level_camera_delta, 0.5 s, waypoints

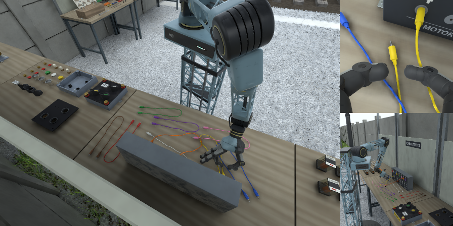R 265 814 277, -25 74 -62, -96 -10 26, 22, tips 0 -24 158, 30 125 157, 0 22 160, -30 123 159. Camera 855, -2 78 62, 100 3 0

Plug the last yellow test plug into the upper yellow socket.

R498508487508492496501t500500500i500500500m500500500r500502498
